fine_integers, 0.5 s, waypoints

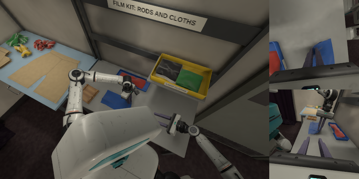R 362 -87 136, 6 90 -42, 100 -7 0, 40. L 426 144 48, -11 -8 -99, -99 7 10, 11. Base. Camera 79 -79 973, 44 22 -87, 44 -90 -1
36152,-8680,13596,-15869,-14750,-10057,3974,42601,14418,4816,20531,-21999,-188,1111,0,0,0

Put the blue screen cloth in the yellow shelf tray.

36134,-8666,13608,-15867,-14758,-10060,3974,39614,24407,21193,18238,-22158,3742,573,-7,1,-1
